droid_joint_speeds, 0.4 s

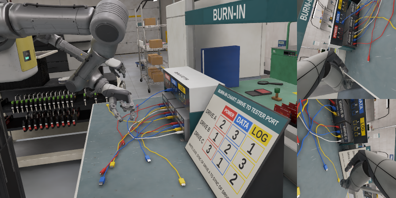R joints 85 34 -125 134 29 -103 104, 489 -162 178, 14 -65 -75, 97 26 -4, 15, tips 15 29 134, 17 73 135, 7 47 80, -11 44 71. L joints -18 88 -18 113 16 -20 22, 509 588 206, 34 46 -82, -80 59 0, 15, tips 15 -29 134, 17 -72 135, 7 -47 80, -11 -43 71. Torso joints 906. Base. Camera 458 -1121 523, 12 95 -28, 99 -15 -7

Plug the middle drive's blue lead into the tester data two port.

[-0.29, 0.29, -0.13, 0.01, -0.09, -0.11, 0.38, 0.86, 0.000, 0.000, 0.000, 0.000, 0.000, 0.000, 0.000, 0.000, 0.000, 0.000, 0.000, 0.000, 0.00, -0.01, -0.01, -0.01, 0.00, 0.00, 0.00, 0.86, 0.000, 0.000, 0.000, 0.000, 0.000, 0.000, 0.000, 0.000, 0.000, 0.000, 0.000, 0.000, 0.002, 0.000, 0.000, 0.000]
